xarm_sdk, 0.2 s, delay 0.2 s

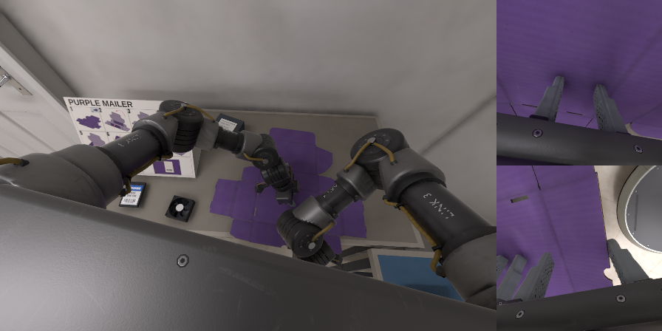R 282 -110 834, 33 3 -95, -94 -7 -33, 70. L 432 -78 818, 4 -43 -90, 100 8 1, 39. Base. Camera 112 17 1551, 49 12 -86, 24 -97 0
right.set_servo_cartesian([282.4, -110.1, 833.6, -161.0, 0.0, -85.6])
right.set_gripper_position(542)
left.set_servo_cartesian([432.1, -78.0, 817.8, 179.5, 25.5, 94.1])
left.set_gripper_position(304)
base.move(0.0, 0.0, 0.0)

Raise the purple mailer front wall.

right.set_servo_cartesian([309.2, -114.9, 867.4, -163.2, 3.4, -85.0])
right.set_gripper_position(532)
left.set_servo_cartesian([428.8, -78.8, 807.3, 180.0, 25.0, 94.2])
left.set_gripper_position(307)
base.move(0.1, 0.0, 0.0)
